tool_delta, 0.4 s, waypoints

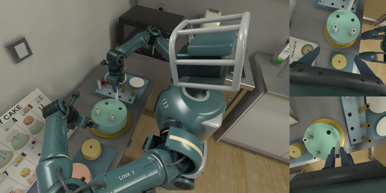R -95 613 617, -1 100 2, 38 -2 92, 16. L -207 610 396, 17 89 43, 92 1 -38, 110. Base. Camera 1642, 8 73 68, 99 -10 0

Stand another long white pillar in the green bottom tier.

R460466511500500500484 B500500500
